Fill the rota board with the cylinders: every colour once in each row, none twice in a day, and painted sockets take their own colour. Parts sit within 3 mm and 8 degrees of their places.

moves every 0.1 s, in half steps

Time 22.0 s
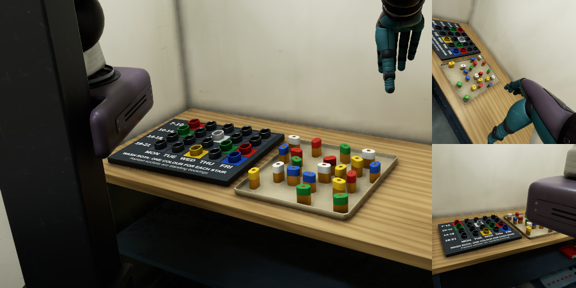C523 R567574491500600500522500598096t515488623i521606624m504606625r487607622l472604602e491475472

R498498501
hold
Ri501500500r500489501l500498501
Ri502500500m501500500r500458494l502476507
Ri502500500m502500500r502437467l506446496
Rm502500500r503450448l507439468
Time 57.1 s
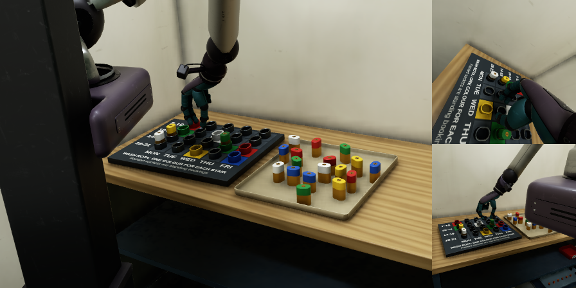C523 R479627598500600501441500581027t514526624i523568626m506568625r490541565l478539559e504502532

R582498387500540500500e548496373
R582500387500540500500e540500368
R582500387500538500500e532502367
R583500388498538501500e521504368
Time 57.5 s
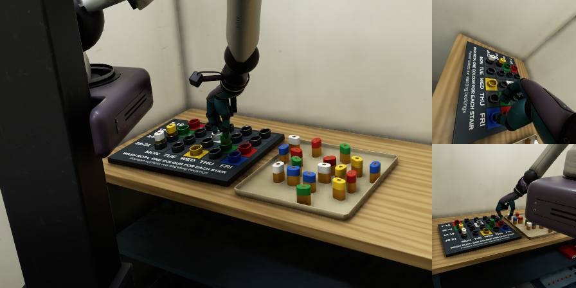C523 R494627578500600500462500592027t514526624i523568626m506568625r490541566l479539560e512502508

R583498388500538500500e510500369
R582500387499540498500e500500372
R582500387499540498500
R581498388500540500500
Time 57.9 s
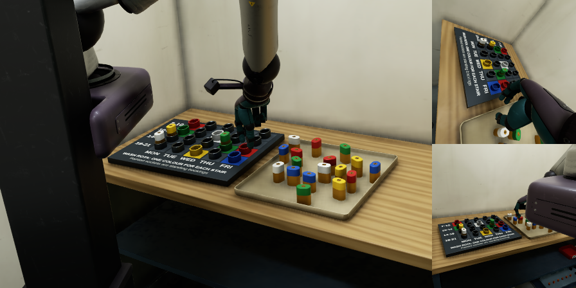C523 R509627559500600500485500599027t514526624i523568626m506568625r490541566l479539560e513502485

R583498388500538500500
R583500388500538500500
R582502389500538500500
R578504394500538500500
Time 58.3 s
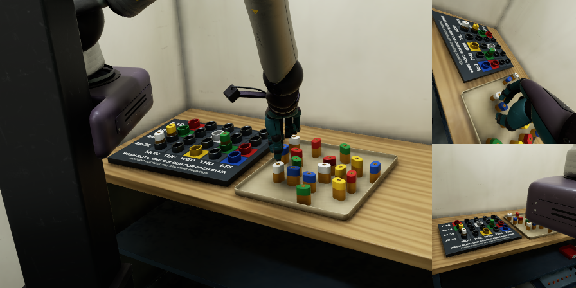C523 R524627539500600501508499600027t514526624i523568626m506568625r490541566l479539560e509502467

R568512405499530498500
R555522423499522498500
R536532449
R521536473
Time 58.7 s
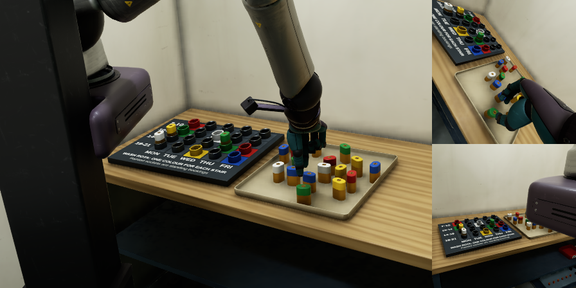C523 R533631527500600501520499598027t514526624i523568626m506568625r490541566l479539560e506505458

R507532489
R501524497
hold
R498506501
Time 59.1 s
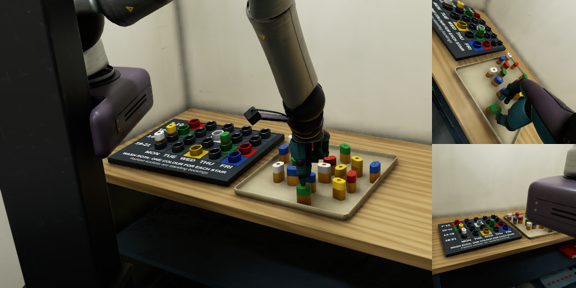C523 R534635526500600500521500598027t514526624i523568626m506568625r490541566l479539560e507510456

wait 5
R497498502
hold
hold
hold
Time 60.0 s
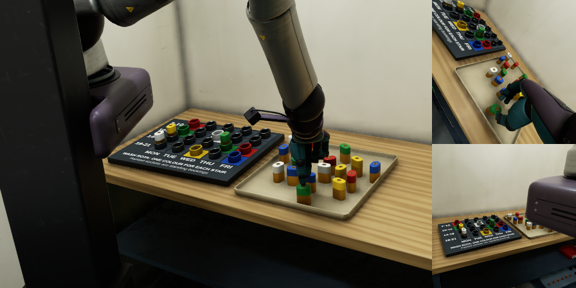C523 R534636526501600500521500598027t514526624i523568626m506568625r490541566l479539560e507510457

R498510501
R498522501
R498532501
R496532500
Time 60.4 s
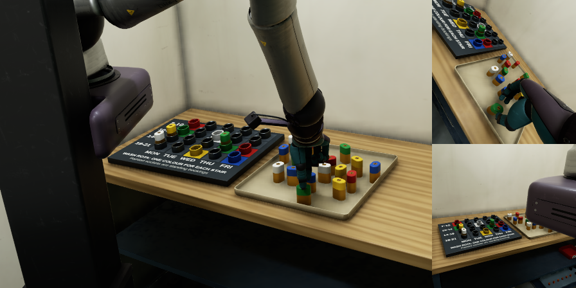C523 R534639526500600500521500598027t514526624i523568626m506568625r490541566l479539560e508513456

R497526499
R497520499
R498512501
hold
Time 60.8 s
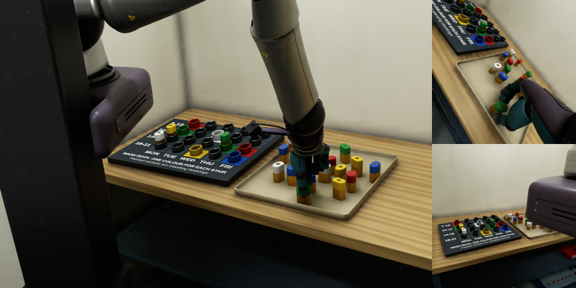C523 R533643526500600500521500598027t514526624i523568626m506568625r490541566l479539560e509518455

hold
hold
Rt501505500i500495500m500496501
hold
Ri500494500m500496500
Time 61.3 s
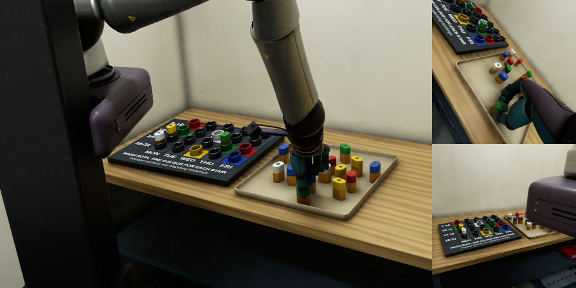C523 R534643526501600500521500598020t515529624i523565626m506565626r490541566l479539560e509518455

Ri500498500
Rt500505499i500497499m500497499l500500499
Rt501514496i499494498m500493498r500500497l500500498
R497496499t502520493i499490497m500490496l501500497
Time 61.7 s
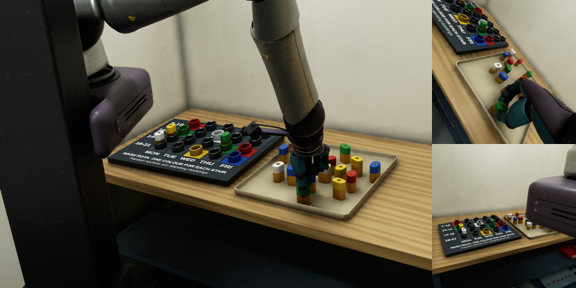C523 R534643526501600500521500598016t515532624i524562625m506562625r490541565l479539559e509518455

R497476499t502518494m500491496r500500497
R497452502i499490497m500491496r500500497l501501497e493446519
R494422509500498500500t501516495e486416530
R487406520498492501500i498491497m499492497r500500497l500500498e481402541
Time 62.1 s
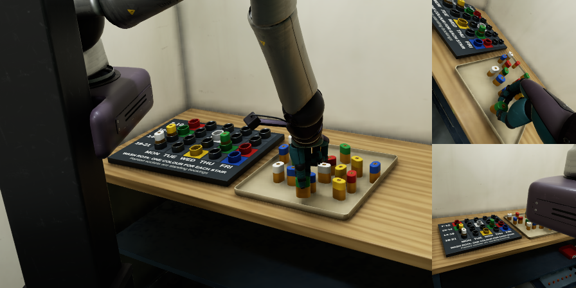C523 R533636527501600500520500598014t515532624i524561625m507562625r490540561l479540555e508510458

R468414551498482501500t501515495i498492497r500501497l500500498e486414553
R449436580500472500500t501514496i498493498l500500498e499436569
R435462603501466502500t502513496m500493497r500501497l500501498e512464582
R429480613500464500500i499493498l500501498
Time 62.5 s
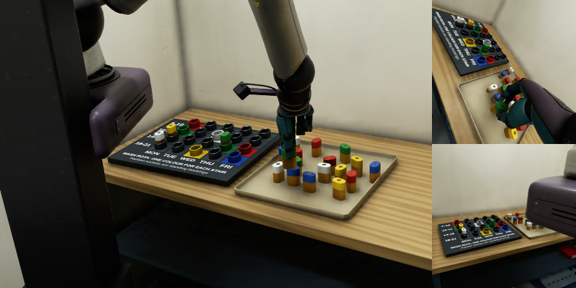C523 R526624538500600500506500600015t515532624i523562625m506562625r490541558l479540553e507498468

R425492618500464500500m500494498r500501498
R425496618500462500500t501512496l500501499
R424496619500462500500
R424496619500462500500i499494498r499501499
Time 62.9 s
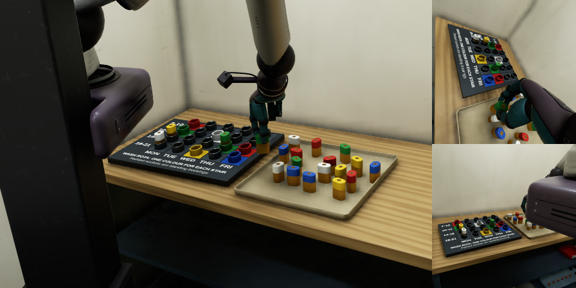C523 R513623559500600500484500599015t516532624i524562625m506562625r490542556l478541551e511497486

R424496619500462500500
R424496616501462502500
R424496616501462502500i499493498
R424496616502464499500e477504625
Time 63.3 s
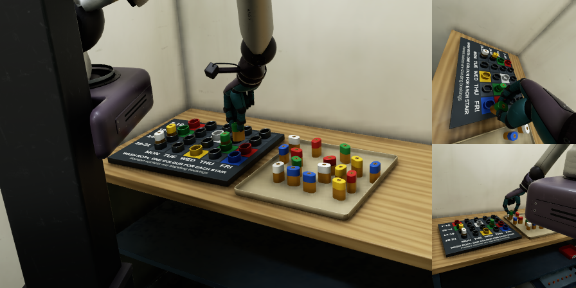C523 R500623580499600500461500592015t516532624i524562625m506562625r489543556l478541551e510498507

R424496616502464499500
R424496616502462499500
R424496616500462500500
R424496616500462500500
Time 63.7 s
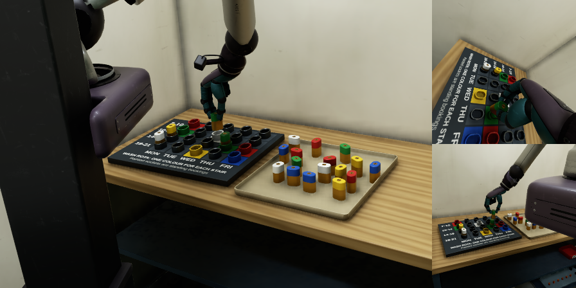C523 R487623600500600500441500581015t516532624i524562625m506562625r489543556l478541551e504499529

R424496616500464500500
R424494616500464500500
R425496613502464499500
R427498610502464499500
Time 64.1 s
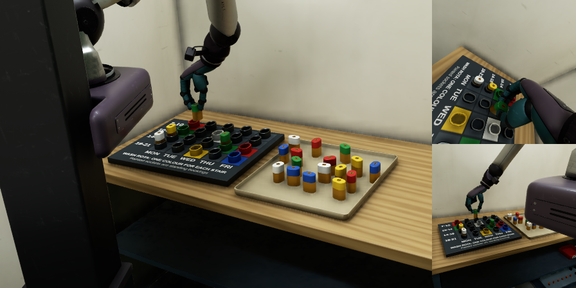C523 R474622621500600499425500566015t516532624i524562625m506562625r489543556l478541551e493504548

R436504597503472501500
R449510580500480500500
R466520555500490500500
R478526533
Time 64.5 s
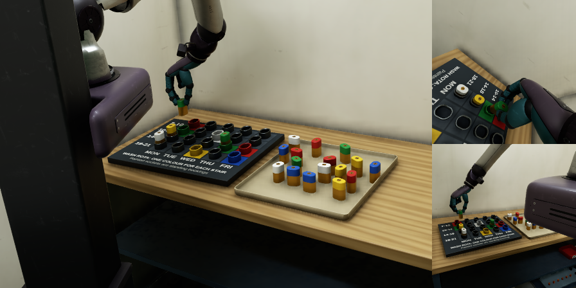C523 R465624636500600499416500555015t516532624i524562625m506562625r489543556l478541551e485512560

R488526515
R496518505
R500510500
hold
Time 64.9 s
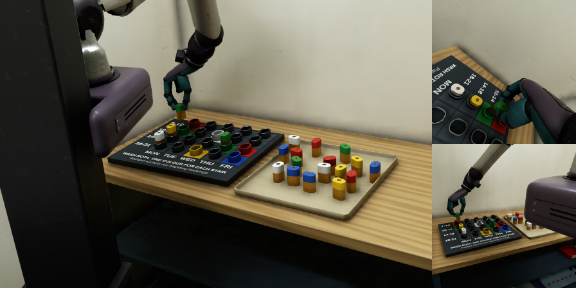C523 R463628639500600500416500554015t516532624i524562625m506562625r489543556l478541551e484517562

hold
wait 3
R500498496
R501498494
hold
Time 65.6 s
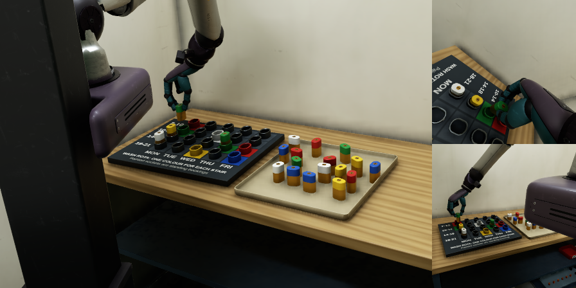C523 R463628638500600500416500555015t516532624i524562625m506562625r489543556l478541551e484517562

hold
hold
R501510497500498500500
R501520494
R501530494
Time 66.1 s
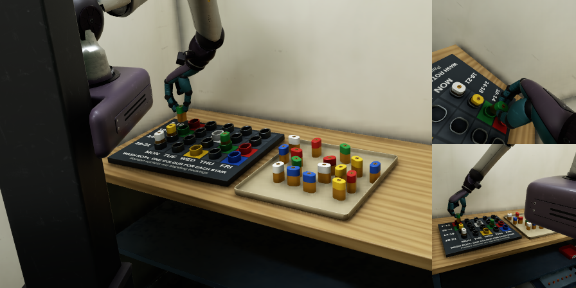C523 R464630638500600500416500554015t516532624i524562625m506562625r489543556l478541551e485518562

R501532497
R499530498t500512497m500493497
R499530498
R499528498
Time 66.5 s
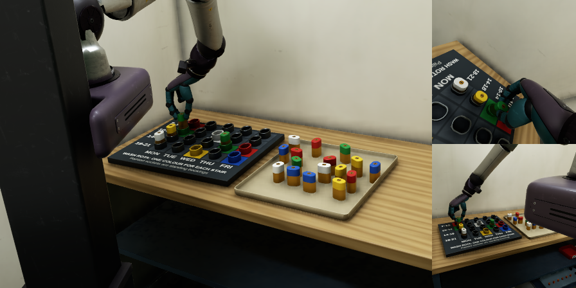C523 R464636638500600500416500554015t515532624i524561625m506562625r489543556l478541551e485523563

R501526497
R501516497
Rt500511497i499495499m500494498
Rm500495498
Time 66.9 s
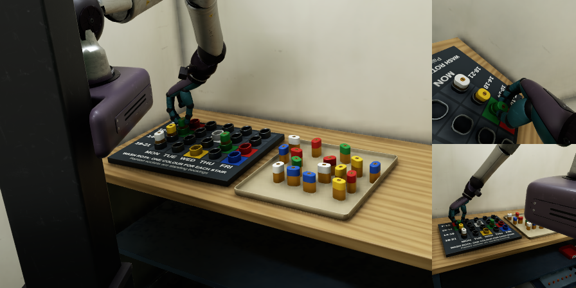C523 R464639638500600500416500554015t515532624i524561625m506561625r489543556l478541551e485526563

Rt500510497
hold
Rt500507498i500497499m500496498
Rt500503500i500499500m500499500
R501500497t500499500i500501500m500501500
R501496497t500497500i500503500m500503500
R501490497t500495500i500505500m500505500e493492504
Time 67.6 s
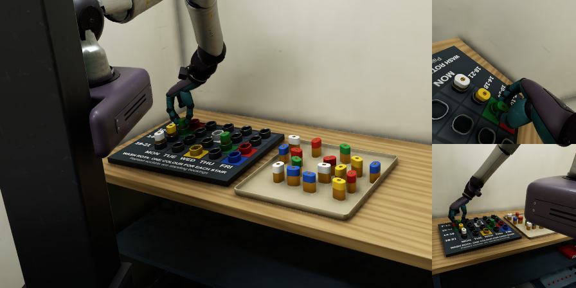C523 R464639638500600500416500554020t515529624i524564626m507564625r489543556l478541551e485526563

R501472497t500495500i500507500m500506500r500498504l500499502
R503452493t500497500i500504500m500504500r500499504l501498505
R521442477500506500500r500498507l501499504
R546442457500512500500
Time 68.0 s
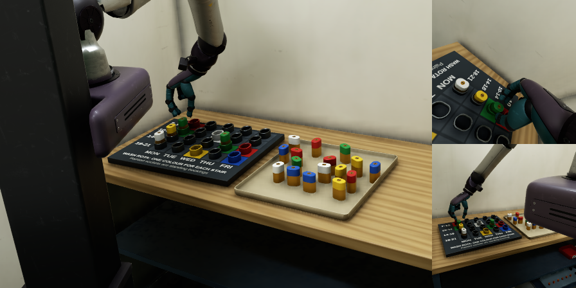C523 R466632636500600500417500555028t515525624i524569626m507569625r490541562l478540555e485519562

R573456435500520500500r500500503l500500502
R589474420500524500500r500500502
R597488413500526500500r500500502l500500502
R600494411500526500500r500500502
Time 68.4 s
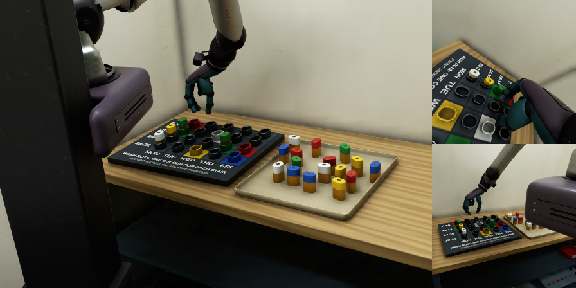C523 R481627623500600500425500567029t515525624i524569626m507569625r490540565l478540558e494510550

R600498411500526500500l501500502
R599500409500526500500
R599500409500528500500e542486424
R599498409500528500500l500499501e536486425
